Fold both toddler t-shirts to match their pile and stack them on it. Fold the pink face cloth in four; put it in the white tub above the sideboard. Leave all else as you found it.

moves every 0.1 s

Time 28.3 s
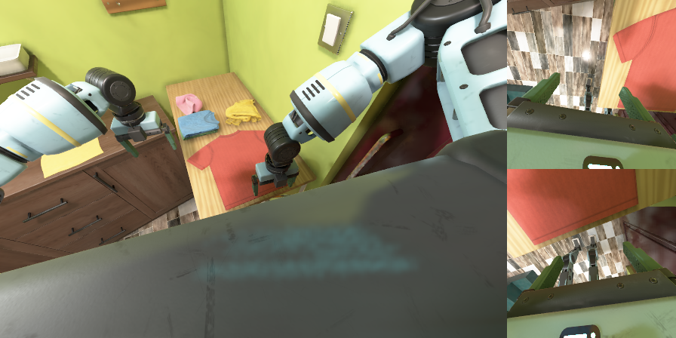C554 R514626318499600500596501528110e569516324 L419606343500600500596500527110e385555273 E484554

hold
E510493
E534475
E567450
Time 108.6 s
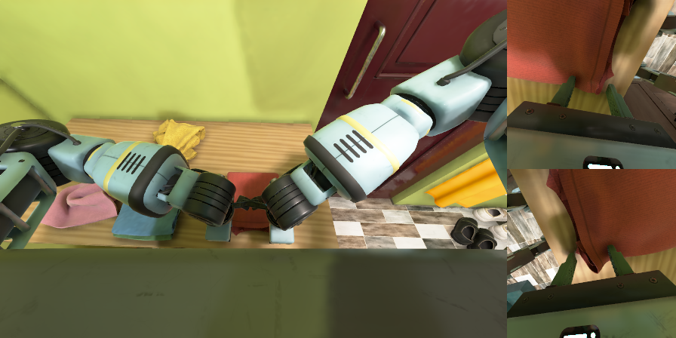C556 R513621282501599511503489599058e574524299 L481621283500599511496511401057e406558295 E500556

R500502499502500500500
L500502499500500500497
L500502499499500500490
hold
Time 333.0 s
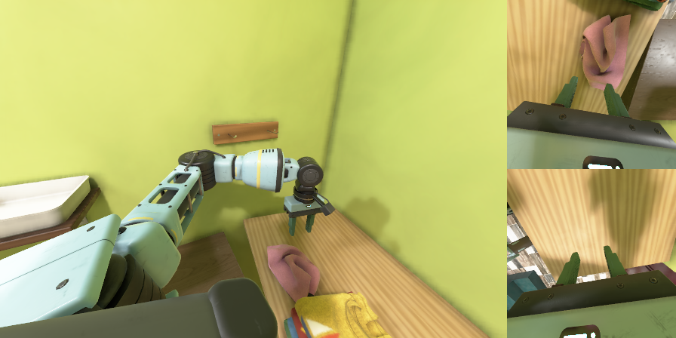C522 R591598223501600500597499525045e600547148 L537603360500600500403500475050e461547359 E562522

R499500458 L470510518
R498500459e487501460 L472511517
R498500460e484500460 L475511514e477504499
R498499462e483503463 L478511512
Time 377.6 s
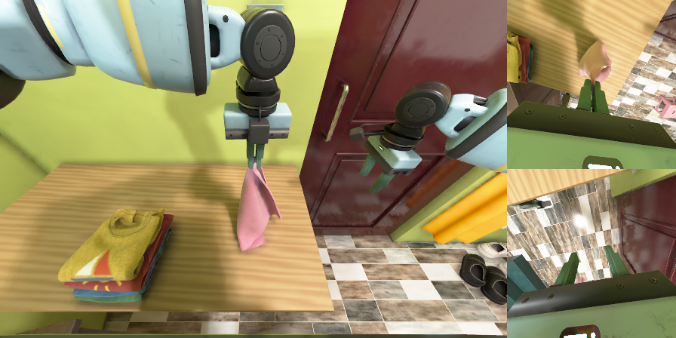C545 R578588326500600500501500600050e628541267 L500564317497600500600503508004e430505289 E500545

hold
hold
hold
hold
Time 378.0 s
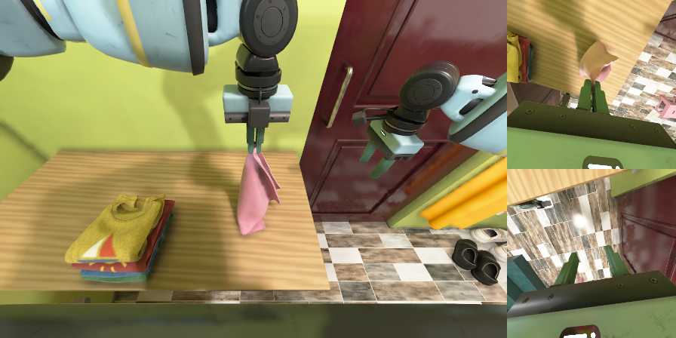C548 R578587327500600500501500600050e628540268 L500563317497600500600503508004e430504289 E500548

hold
hold
hold
hold
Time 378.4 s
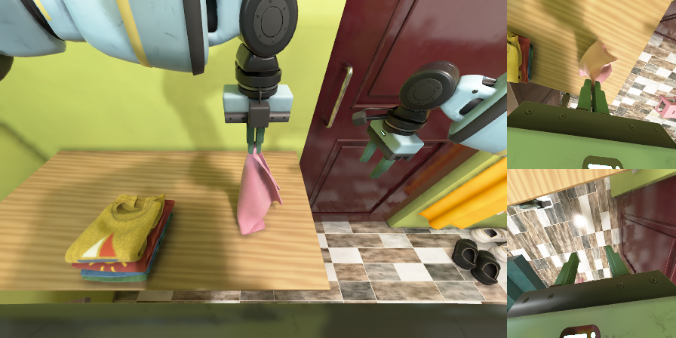C548 R578587327500600500501500600050e628540268 L500563317497600500600503508004e430504289 E500548

hold
hold
hold
hold
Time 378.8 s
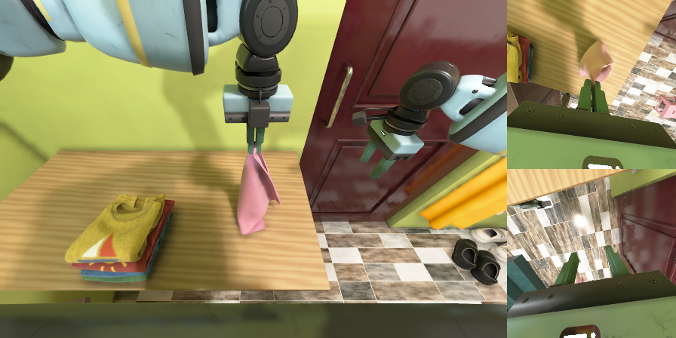C548 R578587327500600500501500600050e628540268 L500563317497600500600503508004e430504289 E500548

hold
hold
hold
hold
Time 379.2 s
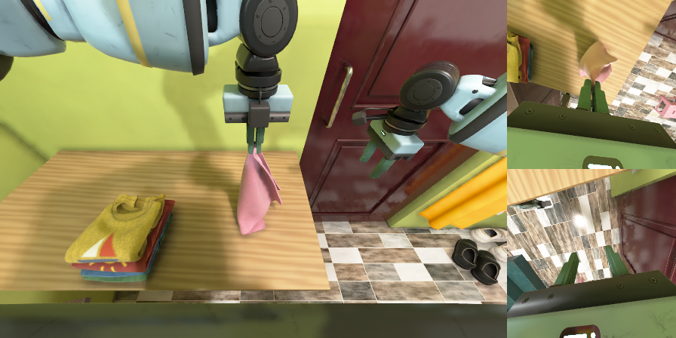C548 R578587327500600500501500600050e628540268 L500563317497600500600503508004e430504289 E500548

hold
hold
hold
hold
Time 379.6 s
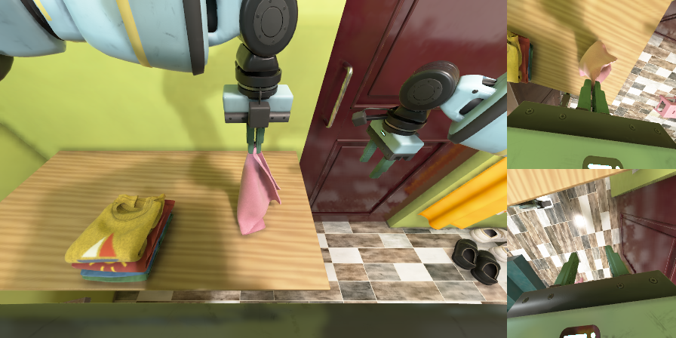C548 R578587327500600500501500600050e628540268 L500563317497600500600503508004e430504289 E500548

hold
hold
hold
hold
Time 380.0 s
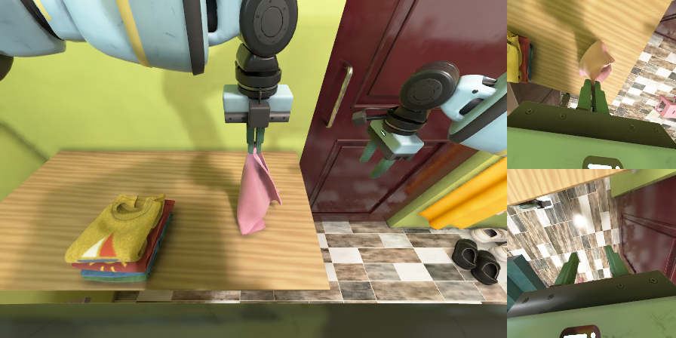C548 R578587327500600500501500600050e628540268 L500563317497600500600503508004e430504289 E500548

hold
hold
R495501499500501504478
R489501497501502507500
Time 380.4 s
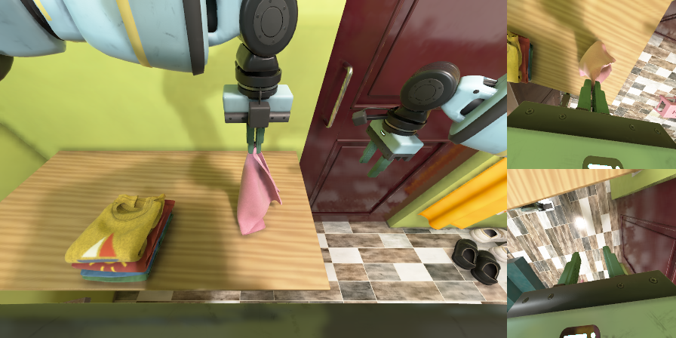C548 R576587327497600500502500600034e628540268 L500563317497600500600503508004e430504289 E500548

R486502495501503508500
R484503494501503509500 L500500500
R483504494501503511500
R482504494501503512500
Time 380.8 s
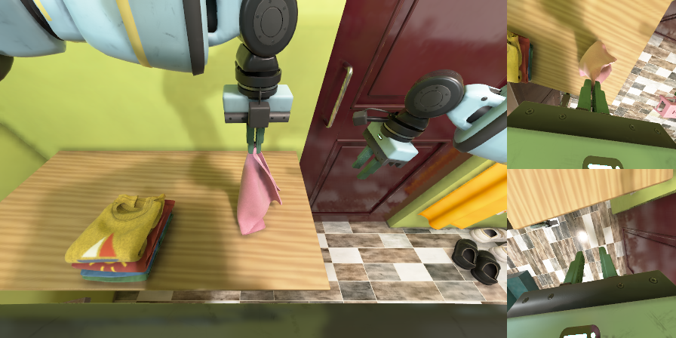C548 R570589324482598502506499600028e630542265 L500563317497600500600503508004e430504289 E500548

R480505494501504512500
R478505495501504513500
R476505495501504514500e505505493
R476506495501504514500e504505494
